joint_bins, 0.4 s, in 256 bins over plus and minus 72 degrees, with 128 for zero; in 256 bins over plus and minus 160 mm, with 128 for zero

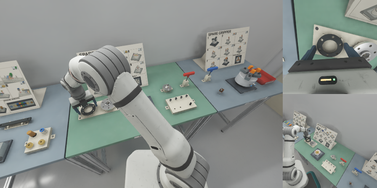R joints -54 41 89 0 50 19, 409 484 876, 0 0 -100, 58 -81 0, 95. Torso joints 462. Camera 1 150 1489, 65 0 -76, 0 -100 0

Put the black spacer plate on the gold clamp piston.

128 127 128 128 129 128 183 128
